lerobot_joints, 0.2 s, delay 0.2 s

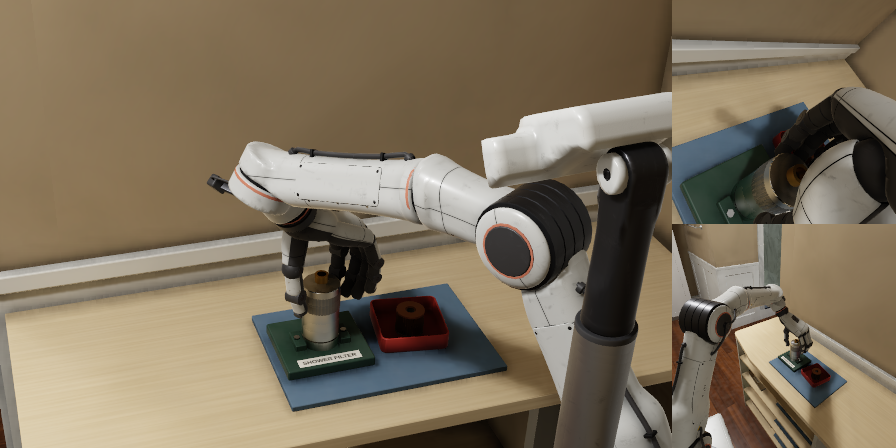R joints -37 25 82 -65 91 72, 624 263 120, -2 -1 -100, 61 -79 -1, 66, tips 21 23 177, 30 110 178, 6 110 178, -18 109 172, -40 112 156. Torso joints 426. Base. Camera -756 547 1095, 84 -19 -52, -20 -98 3
{"j1.pos": -37.1, "j2.pos": 25.3, "j3.pos": 82.2, "j4.pos": -64.9, "j5.pos": 91.3, "j6.pos": 72.1, "grip.pos": 48, "thumb_x.pos": 21.4, "thumb_y.pos": 22.8, "thumb_z.pos": 176.6, "index_x.pos": 30.3, "index_y.pos": 109.8, "index_z.pos": 178.5, "middle_x.pos": 5.8, "middle_y.pos": 110.1, "middle_z.pos": 178.4, "ring_x.pos": -17.6, "ring_y.pos": 109.2, "ring_z.pos": 172.5, "little_x.pos": -39.6, "little_y.pos": 112.4, "little_z.pos": 155.5, "t1.pos": 425.7, "forward.pos": 0.0, "left.pos": 0.0, "turn_left.pos": 0.0}

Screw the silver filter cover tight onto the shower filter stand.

{"j1.pos": -32.1, "j2.pos": 12.5, "j3.pos": 99.7, "j4.pos": -49.5, "j5.pos": 53.9, "j6.pos": 50.4, "grip.pos": 48, "thumb_x.pos": 21.6, "thumb_y.pos": 22.9, "thumb_z.pos": 176.6, "index_x.pos": 30.2, "index_y.pos": 109.6, "index_z.pos": 178.5, "middle_x.pos": 5.8, "middle_y.pos": 109.4, "middle_z.pos": 178.5, "ring_x.pos": -17.6, "ring_y.pos": 109.9, "ring_z.pos": 172.4, "little_x.pos": -39.6, "little_y.pos": 113.1, "little_z.pos": 155.5, "t1.pos": 425.6, "forward.pos": 0.0, "left.pos": -0.1, "turn_left.pos": 0.0}
